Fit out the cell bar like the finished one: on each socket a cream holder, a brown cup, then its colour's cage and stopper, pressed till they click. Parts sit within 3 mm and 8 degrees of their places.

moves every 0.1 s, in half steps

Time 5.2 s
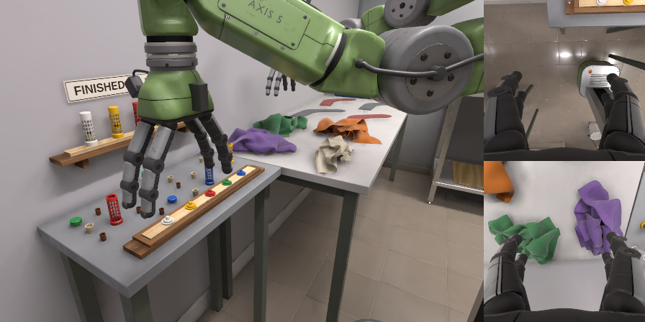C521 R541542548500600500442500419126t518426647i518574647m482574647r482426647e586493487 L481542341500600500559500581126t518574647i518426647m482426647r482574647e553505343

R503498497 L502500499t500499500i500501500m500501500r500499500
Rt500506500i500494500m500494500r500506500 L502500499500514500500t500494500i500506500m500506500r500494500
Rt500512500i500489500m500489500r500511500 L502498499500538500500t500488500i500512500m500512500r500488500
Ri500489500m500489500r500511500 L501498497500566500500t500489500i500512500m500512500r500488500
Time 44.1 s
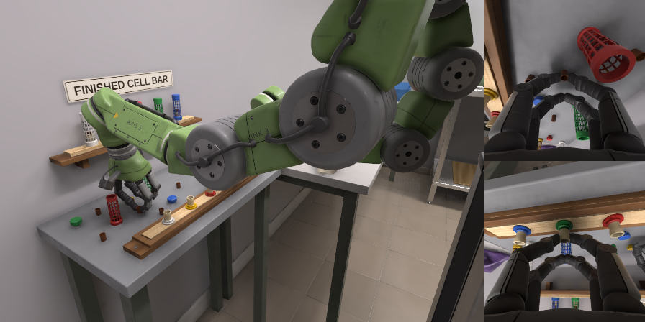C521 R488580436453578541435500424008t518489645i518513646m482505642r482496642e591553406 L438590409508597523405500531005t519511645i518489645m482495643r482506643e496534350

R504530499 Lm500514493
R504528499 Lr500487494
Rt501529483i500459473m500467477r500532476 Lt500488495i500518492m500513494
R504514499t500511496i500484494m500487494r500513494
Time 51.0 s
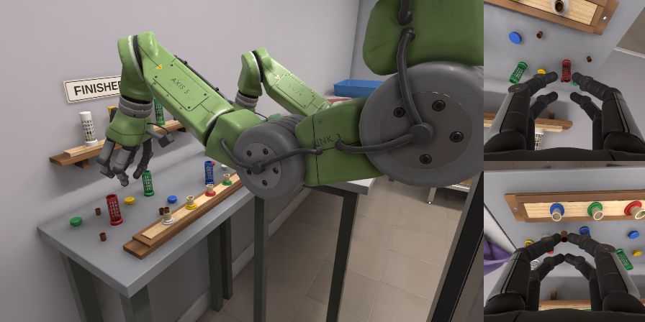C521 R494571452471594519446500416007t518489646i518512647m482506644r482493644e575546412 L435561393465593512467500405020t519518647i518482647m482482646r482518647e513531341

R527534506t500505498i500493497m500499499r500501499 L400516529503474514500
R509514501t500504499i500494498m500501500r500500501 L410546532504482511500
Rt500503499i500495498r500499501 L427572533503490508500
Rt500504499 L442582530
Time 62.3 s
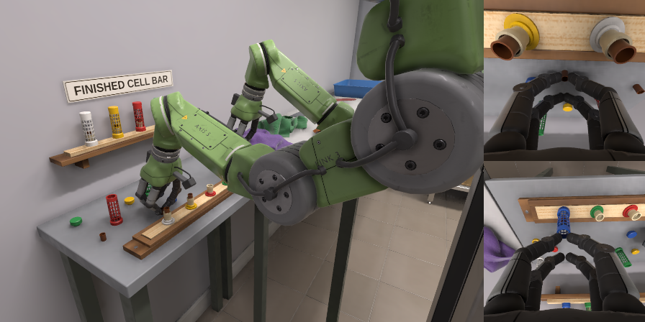C521 R497565452471594519446500416004t518491647i518511647m482509647r482494647e576545412 L448589405472594519445500416005t519511645i518490645m482494643r482505644e519541339

R502500499t500505500i500494500 L502494499t500486494i500521490m500516492r500483491
R502508499t500502500i500497499m500497499r500504499 L505476503
R502514499t500511495i500484492m500483491r500518491 L513454506i500520490r500484491
R501520497t500524485i500466477m500465476r500535475 L535438518t500486494i500519491m500515492r500485492
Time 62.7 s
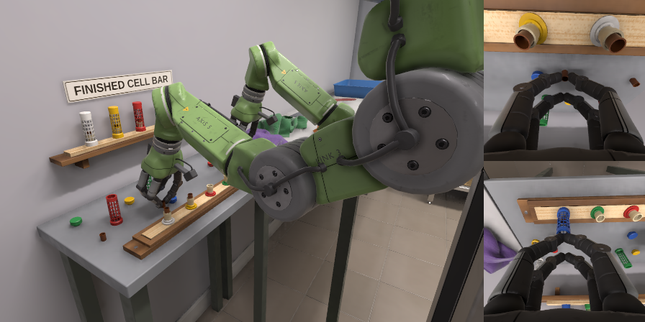C521 R497567452471594519446500416000t518495646i518505645m482506647r482495647e576545412 L450583406471594519445500416005t519511646i518490645m482494644r482505644e520539339

R502526499t500535474i500455460m500452457r500548456 L559436531t500487494i500518492m500514493r500486493
R504532499t500536471i500453456m500451453r500549451 L577444542t500488494i500517492m500513493r500487493
R504538501i500454458r500548453 L584456548t500489495i500516493m500512494r500488494
R503540501m500452454 L584476550m500511495
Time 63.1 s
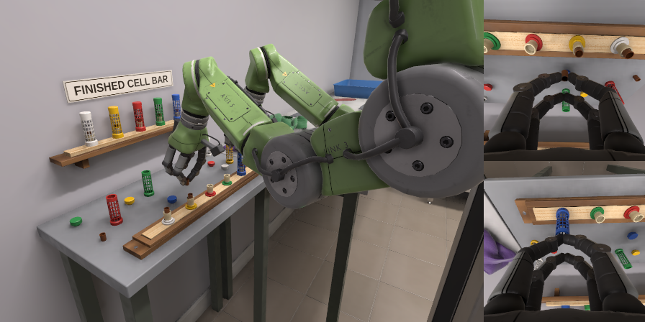C521 R497568452470594519446500416000t518495645i518503642m482505646r482496646e576546412 L466572414471594519445500416005t519511646i518489645m482494644r482505644e523536340

Rt501535473i500456462m500452456r500548454 L579494547t500490495r500489494
R505514503t501525483i500467477m500463471r500537470 L556516536i500515493r500489495
R504488505t501501496i500496497m500492493r500507492 L534526525m500510495
R497472518t500483501i500518504m500517501r500483500 L515520512m500511495
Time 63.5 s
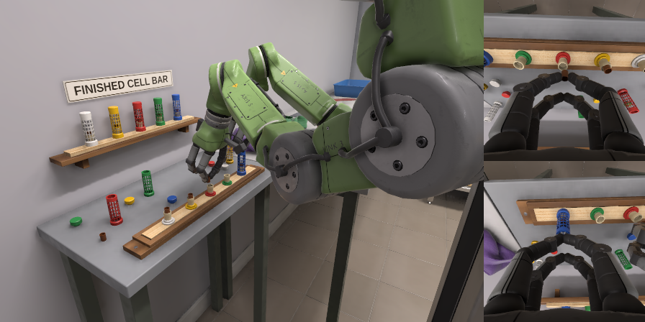C521 R497566452472594518446500416000t519493645i518504643m482505645r482495645e576546412 L476576421471594518445500416006t519511646i518489645m482494644r482505644e526536342

R492464534t500481502i500520503m500520501r500480501 L505506503t500489495i500516493m500512494r500488494
R486476558
R479492581t500493501m500510501
R473506596
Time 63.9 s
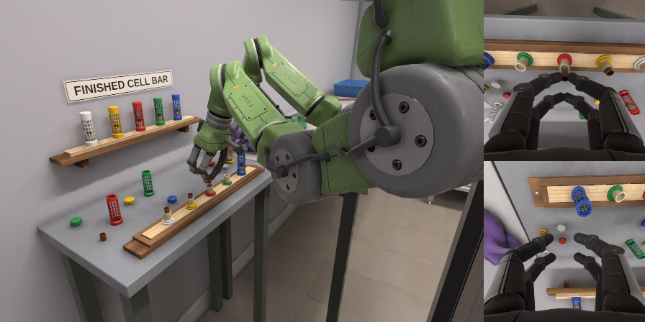C521 R493563466471594518446500416031t518476647i518523646m482524647r482476647e569543418 L476576421471594519445500416006t519511646i518489645m482494644r482505644e526536341

R472514598i500502500
R474520593
R477522584
R483522563
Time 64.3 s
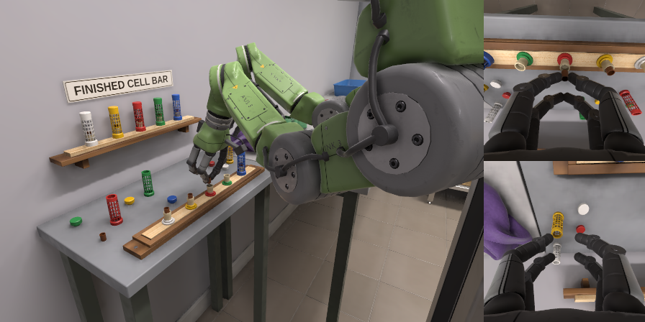C521 R488568485472594518446500416032t518476647i518524646m482524647r482476647e561541428 L476576421472594519445500416006t519511646i518489645m482494644r482505644e526536341

R491520541
R496512518
R499504504
hold
hold
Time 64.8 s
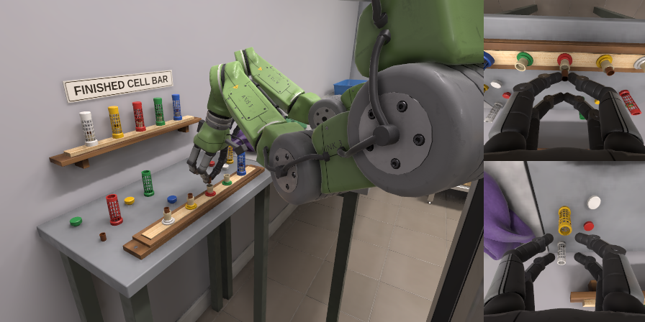C521 R487570489471594518446500416033t518476647i518524646m482524647r482476647e559540431 L476576421471594519445500416006t519511646i518489645m482494644r482505644e526536341

hold
hold
R499498498 L501500497
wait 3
R501514496 L503500497
R500528494 L503504497
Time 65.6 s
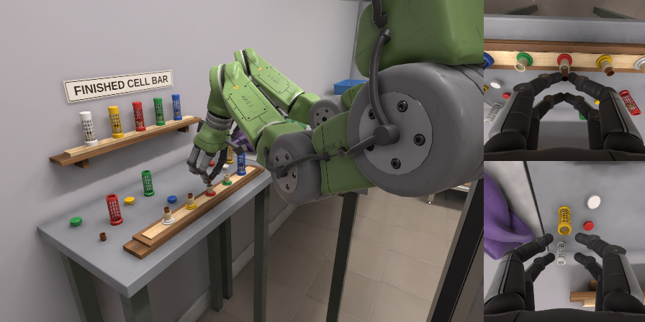C521 R486571489471594519446500416033t518476647i518524646m482524647r482476647e559541431 L476576421472594519445500416006t519511646i518489645m482494644r482505644e526536341

R501530496 L504506499
R501522497t500503500i500497500m500497500r500503500 L504506499
Rt500505500i500495500m500495500r500506500 L501506497
R501504497t500505500 L501508497
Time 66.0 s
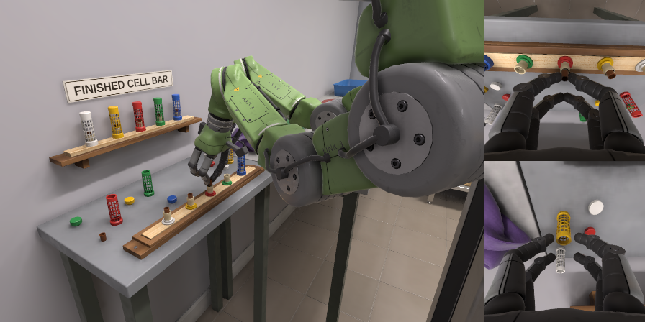C521 R486576488471594519446500416028t518478647i518522646m482522647r482478647e560542430 L477578421472594519445500416006t519511646i518489645m482494644r482505644e526536341

Rt500505500i500495500m500495500r500505500 L501508497
Rt500504499i500495499m500495499r500506499 L501506497
Rt500511496i500484494m500484494r500516494 L499504498
Rt500502499i500498499m500498499r500502499
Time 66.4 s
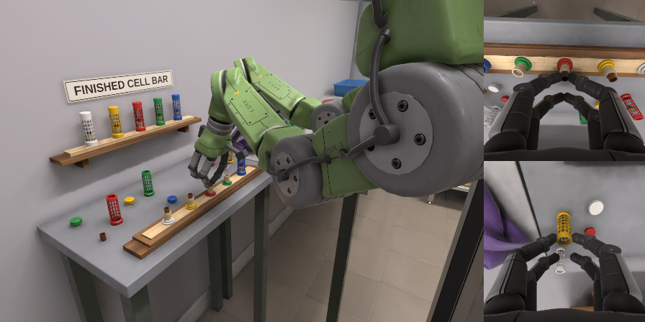C521 R486576488471594519446500416018t518483646i518518646m482515645r482486646e560543430 L477579421472594519445500416006t519511646i518489645m482494644r482505644e526537340

Rt500505498i500493498m500495498r500505498
Rt500508497i500489496m500496499r500504498 L501500497
Rt500508498i500490497m500495499r500505498
Rt500507498i500491497m500497499r500503499
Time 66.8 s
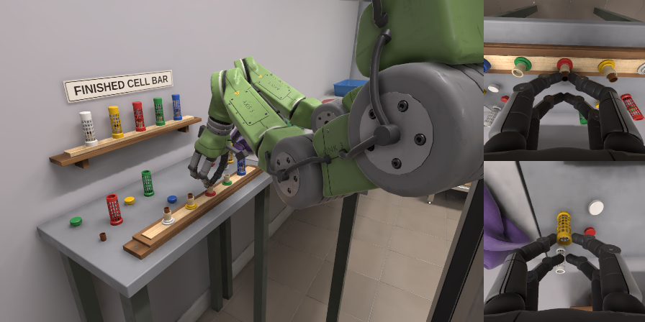C521 R486576488471594519446500416018t518484646i518517646m482508643r482493643e560543430 L477579421472594519445500416006t519511646i518489645m482494644r482505644e526537340

Rt500505499i500493498m500502501r500498501
Rt500504499i500495499m500504502r500496502
R501496497t500507497i500491497m500501500r500500501 Lt500492497i500513495m500509496r500491496
R499486492t500519491i500474488m500482491r500518491 Lt500497499i500504499m500503499r500497499
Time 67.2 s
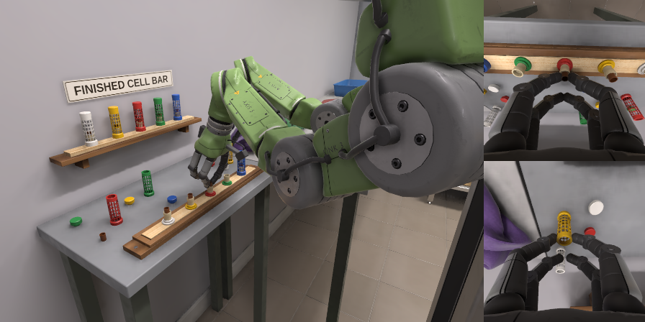C521 R486576488471594519446500416018t518483647i518518646m482510644r482490644e560543430 L477579421472594519445500416006t519511646i518489645m482494644r482505644e526537340

R497474486t500532481i500457472m500465475r500535475 Lt500501500i500499500m500499500r500501500
R496466476t500537475i500449461m500460467r500539466 Lt500501500m500499500r500501500
R494466468r500538468 L502500499500502500500t500502500i500498500m500498500r500502500
R492468456t500537475i500449460m500462469r500538468 Lt500502500i500498500m500498500r500502500
